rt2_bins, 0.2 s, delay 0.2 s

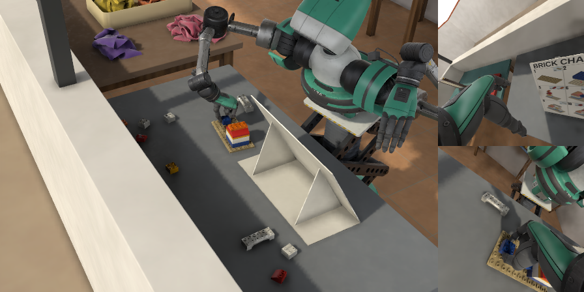R 410 -220 30, -1 -1 -100, -95 31 0, 14, tips 17 27 124, 17 68 125, 7 45 62, -10 43 56, -22 42 51. L 390 423 337, 0 0 -100, -91 -42 0, 96, tips 15 12 123, 21 -106 124, 4 -106 125, -13 -107 122, -28 -104 102. Base. Camera 1432 1006 1189, -49 -60 -63, -78 63 0

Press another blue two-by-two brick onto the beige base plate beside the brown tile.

0 128 129 128 128 128 128 255 128 128 128 128 128 128 128 128 128 128 128 128 128 128 128 128 128 128 128 128 128 0 128 128 128 128 128 128 128 128 128 128 128 128 128 128 128 128 128 128
